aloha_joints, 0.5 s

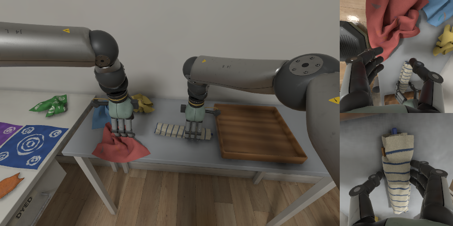R joints 104 0 -124 59 -68 30 -27, 645 -48 18, -1 -1 -100, -100 6 1, 60, tips 0 -40 145, 23 39 147, 0 38 147, -23 38 147. L joints 123 36 -119 107 -70 13 -21, 558 197 117, 18 0 -98, 98 -1 18, 59, tips 0 39 145, 23 -37 147, 0 -37 146, -23 -38 147. Torso joints 615. Base. Camera 140 9 550, 75 7 -66, 9 -100 0
[2.149, 0.626, -2.078, 1.876, -1.227, 0.225, -0.369, 0.47, 0.000, 0.039, 0.145, 0.023, -0.037, 0.147, 0.000, -0.037, 0.146, -0.023, -0.038, 0.147, 1.821, 0.005, -2.165, 1.023, -1.188, 0.519, -0.468, 0.48, 0.000, -0.040, 0.145, 0.023, 0.039, 0.147, 0.000, 0.038, 0.147, -0.023, 0.038, 0.147, 0.615, 0.000, 0.000, 0.000]

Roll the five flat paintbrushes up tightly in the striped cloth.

[2.149, 0.625, -2.078, 1.874, -1.227, 0.226, -0.370, 0.48, 0.000, 0.040, 0.145, 0.023, -0.038, 0.147, 0.000, -0.038, 0.147, -0.023, -0.038, 0.147, 1.817, 0.002, -2.167, 1.016, -1.186, 0.519, -0.470, 0.40, 0.000, -0.036, 0.145, 0.023, 0.034, 0.147, 0.000, 0.034, 0.147, -0.023, 0.034, 0.147, 0.615, 0.000, 0.000, 0.000]
